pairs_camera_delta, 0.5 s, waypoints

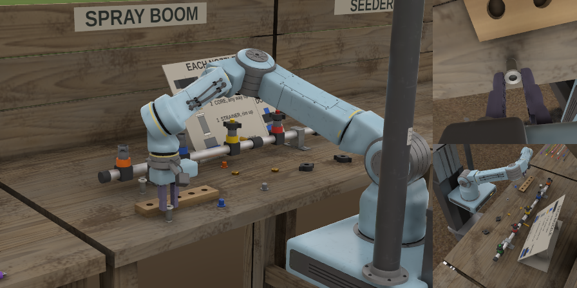R -112 131 1433, 0 96 28, 76 -18 63, 19. Base. Camera 1375, 1 -96 -27

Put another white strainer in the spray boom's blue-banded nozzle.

position x=+0 y=-44 z=+8 grip=-8 | base forward=+0 left=+0 turn_left=+0.0
